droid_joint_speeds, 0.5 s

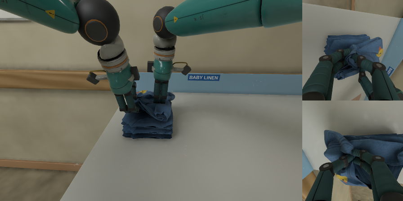R joints 88 16 -68 39 -106 74 44, 644 -28 881, 22 5 -97, -97 6 -22, 0, tips 0 -7 143, 12 6 144, -12 7 145. L joints 95 43 -95 92 -115 52 77, 575 53 894, 46 -16 -87, 88 -6 47, 0, tips 0 5 141, 12 -9 145, -12 -9 145. Torso joints 483. Base. Head 0 24. Camera 200 0 1073, 91 0 -41, 0 -100 0

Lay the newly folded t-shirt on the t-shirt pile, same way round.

[-0.01, 0.25, -0.02, 0.54, -0.09, 0.03, 0.31, 1.00, 0.000, 0.000, 0.000, 0.000, -0.002, -0.001, 0.000, 0.000, 0.000, 0.00, 0.00, 0.00, 0.00, 0.00, 0.00, 0.00, 1.00, 0.000, 0.000, 0.000, 0.000, 0.000, 0.000, 0.000, 0.000, 0.000, 0.001, 0.000, 0.000, 0.000, 0.00, 0.00]
